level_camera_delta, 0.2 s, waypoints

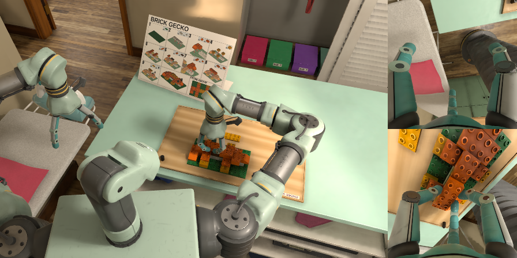R 80 898 681, 1 100 -4, -27 -4 -96, 27, tips 0 -30 147, 14 12 144, -11 12 143. L -370 735 635, 0 100 0, 100 0 7, 142, tips 0 82 147, 71 -41 147, -71 -41 147. Base. Camera 970, 1 76 65, 100 -2 0

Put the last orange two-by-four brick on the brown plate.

R501512500500500500485t500513495i496493497m503492497 L500500500 B500500500
